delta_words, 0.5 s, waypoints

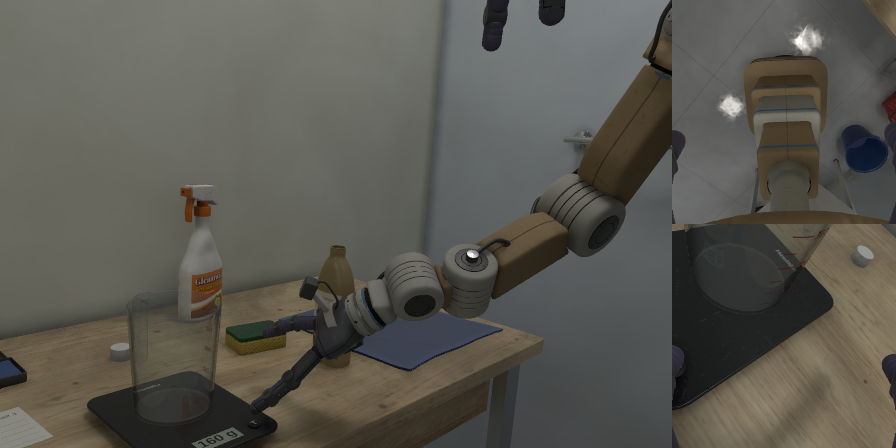R -76 342 778, -80 57 17, -2 -31 95, 126, tips 0 -74 146, 0 74 147. L 134 -81 475, 0 100 0, 0 0 100, 126, tips 0 75 146, 0 -74 147. Camera 412, 1 18 98, 100 -6 0

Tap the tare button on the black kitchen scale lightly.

R down 9t500500500i500500500 L right 0 tipaway 0
